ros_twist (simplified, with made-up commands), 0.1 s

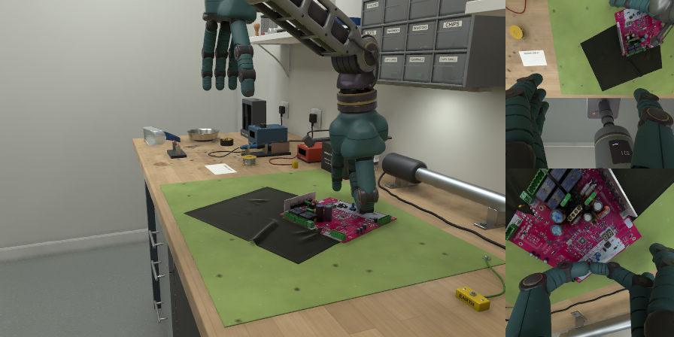R 963 -10 22, 15 3 -99, 38 92 8, 0, tips 0 -16 208, 37 139 224, 0 12 211, -37 140 225. L 720 222 300, 0 0 -100, 0 -100 0, 202, tips 0 120 232, 37 -117 234, 0 -117 234, -37 -117 234. Camera 420 -761 353, 33 91 -26, 94 -34 0

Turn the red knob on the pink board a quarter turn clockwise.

right_twist: {linear: {x: 0.006, y: -0.003, z: 0.001}, angular: {x: 0.17, y: 0.03, z: -1.22}}
right_gripper: {position: 0.000}
right_thumb: {thumb_x: 0.000, thumb_y: 0.000, thumb_z: 0.000}
right_index: {index_x: 0.000, index_y: -0.015, index_z: 0.011}
right_middle: {middle_x: 0.000, middle_y: -0.015, middle_z: -0.010}
right_ring: {ring_x: 0.000, ring_y: -0.011, ring_z: 0.004}
left_twist: {linear: {x: 0.000, y: 0.000, z: 0.000}, angular: {x: 0.00, y: 0.00, z: 0.00}}
left_gripper: {position: 0.202}
left_thumb: {thumb_x: 0.000, thumb_y: 0.000, thumb_z: 0.000}
left_index: {index_x: 0.000, index_y: 0.000, index_z: 0.000}
left_middle: {middle_x: 0.000, middle_y: 0.000, middle_z: 0.000}
left_ring: {ring_x: 0.000, ring_y: 0.000, ring_z: 0.000}
